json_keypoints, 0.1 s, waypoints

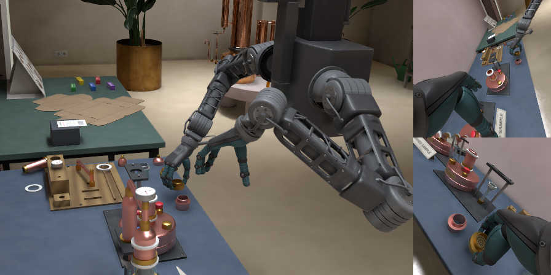R 339 -251 49, 0 0 -100, 94 34 0, 47, tips 15 16 124, 24 78 126, 6 78 125, -10 42 56. L 390 299 332, 0 0 -100, -58 82 0, 96, tips 15 12 123, 21 -106 124, 4 -106 125, -13 -107 122. Base. Camera 839 1360 851, -33 -88 -35, -94 33 5
{"right": {"points": [339.7, -250.5, 169.0, 308.0, -262.1, 49.2, 370.8, -239.5, 48.9], "thumb": [15.3, 16.2, 124.3], "index": [24.0, 77.7, 125.8], "middle": [6.0, 78.1, 125.2], "ring": [-9.9, 42.2, 56.0]}, "left": {"points": [389.6, 299.8, 452.2, 356.2, 346.6, 331.9, 423.1, 251.9, 332.4], "thumb": [15.1, 12.0, 123.1], "index": [21.1, -105.7, 124.2], "middle": [4.0, -106.2, 125.3], "ring": [-12.5, -106.9, 121.5]}, "base": [0.0, 0.0, 0.000]}

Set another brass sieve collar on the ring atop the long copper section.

{"right": {"points": [358.4, -211.7, 193.0, 334.3, -221.2, 73.0, 383.7, -203.4, 73.1], "thumb": [16.3, 34.0, 121.3], "index": [22.8, 68.4, 124.7], "middle": [6.1, 68.7, 123.2], "ring": [-9.9, 41.4, 56.5]}, "left": {"points": [390.3, 299.7, 452.8, 356.2, 346.6, 332.7, 423.5, 252.1, 332.8]}}
